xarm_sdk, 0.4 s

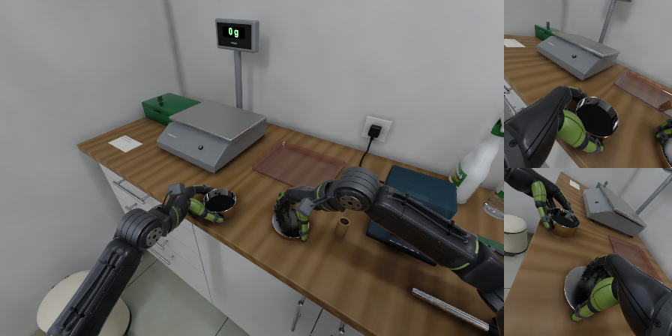R 463 -184 17, -1 14 -99, 94 34 4, 90, tips 15 -6 125, 22 99 125, 4 99 125, -13 95 122, -27 93 108. L 551 5 22, 16 -77 -61, -98 -17 -4, 82, tips 15 4 124, 24 -94 125, 6 -91 125, -10 -40 65, -22 -39 59. Camera 107 -17 487, 78 -14 -61, -18 -98 0
right.set_servo_cartesian([462.9, -184.2, 17.0, 177.9, -7.8, 109.9])
right.set_gripper_position(799)
right.move_thumb(15.1, -6.0, 124.9)
right.move_index(21.6, 99.1, 125.2)
right.move_middle(3.9, 99.4, 125.4)
right.move_ring(-12.5, 94.7, 121.5)
right.move_little(-27.3, 93.0, 107.8)
left.set_servo_cartesian([551.2, 4.8, 22.3, -176.1, -52.0, -83.2])
left.set_gripper_position(724)
left.move_thumb(14.7, 3.8, 124.4)
left.move_index(23.5, -94.5, 125.2)
left.move_middle(6.2, -91.5, 125.3)
left.move_ring(-9.8, -40.2, 64.7)
left.move_little(-21.6, -39.4, 58.6)

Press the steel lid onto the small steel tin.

right.set_servo_cartesian([463.4, -184.1, 16.2, 177.8, -7.8, 110.0])
right.set_gripper_position(666)
right.move_thumb(16.0, 33.1, 126.0)
right.move_index(20.4, 75.3, 127.0)
right.move_middle(4.0, 87.3, 125.4)
right.move_ring(-12.4, 88.4, 121.6)
right.move_little(-27.7, 95.4, 107.3)
left.set_servo_cartesian([551.4, 4.8, 22.3, -176.1, -52.0, -83.2])
left.set_gripper_position(584)
left.move_thumb(16.8, -38.7, 122.1)
left.move_index(22.5, -72.4, 125.3)
left.move_middle(6.1, -72.4, 122.3)
left.move_ring(-9.8, -40.2, 60.7)
left.move_little(-20.0, -39.4, 54.9)
